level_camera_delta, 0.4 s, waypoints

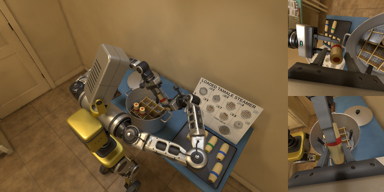R 123 822 623, -53 71 47, 66 0 75, 41. L 92 792 649, 53 71 -47, -53 71 47, 57. Base. Camera 1109, -1 77 64, 100 2 0

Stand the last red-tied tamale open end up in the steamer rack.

R500499500500500500496 L499499500500500500492 B500500500
